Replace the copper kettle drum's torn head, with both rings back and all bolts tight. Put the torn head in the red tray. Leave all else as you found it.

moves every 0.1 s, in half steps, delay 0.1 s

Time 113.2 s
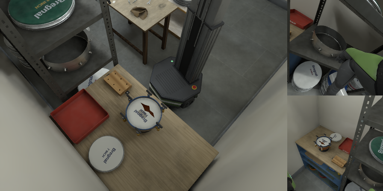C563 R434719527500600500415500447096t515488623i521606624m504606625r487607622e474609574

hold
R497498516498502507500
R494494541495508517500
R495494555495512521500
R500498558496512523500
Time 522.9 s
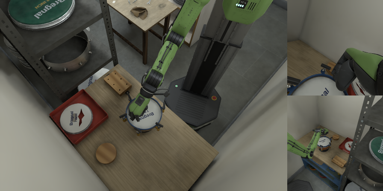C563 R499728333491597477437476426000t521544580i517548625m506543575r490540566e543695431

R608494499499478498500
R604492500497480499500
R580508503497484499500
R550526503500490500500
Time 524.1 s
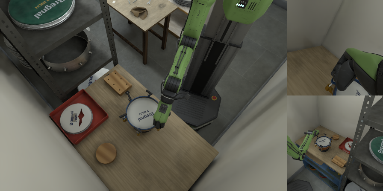C563 R525735326496596474454475415000t521544580i518543622m506543575r490540566e561699429

R462500512500508500500
R469500526498508501500i499506502
R486500537i499505502
R502500542500502500500i499504501
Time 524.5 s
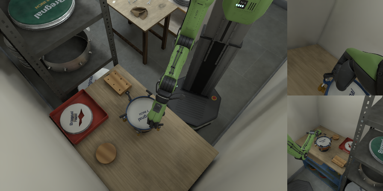C563 R518735328495596473449475418000t521544580i517552626m506543575r490540566e557698430

R521500533502498499500
R533500520500496500500i500497499
R539500501500492500500i501494499
R539500484500492500500i501491498
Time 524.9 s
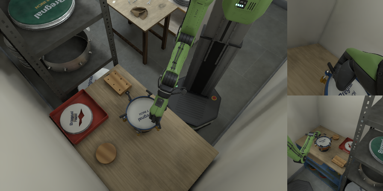C563 R522735334495596474450475417000t521544580i515558627m506543575r490540566e559700436

R532500465500492500500i501492498
R524498449i501494498
R499498451500498500500i501497499
R477500466500502500500
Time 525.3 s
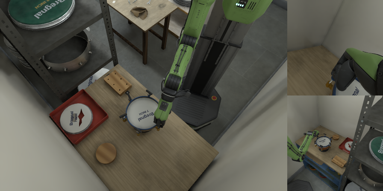C563 R526735329496596474454475415000t521544580i518544623m506543575r490540566e562700432

R460500489500506500500i500500499
R456498508500508500500i499502500
R468498524500508500500i499502501
R483500536500506500500i499502501
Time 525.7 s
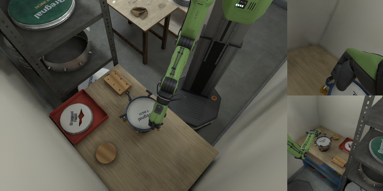C563 R519735326495596474451475417000t521544580i518545623m506543575r490540566e558698428

R500502540
R516502539i500498499
R530500525500496500500i500500499
R541500506500494500500
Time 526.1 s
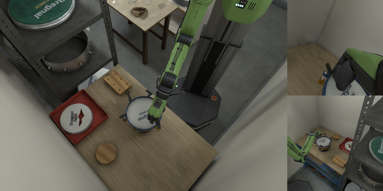C563 R519735333495596474449475418000t521544580i517547624m506543575r490540566e558700435

R539500486500492500500
R531498469500492500500
R513498459i500501500
R493498458i499504501
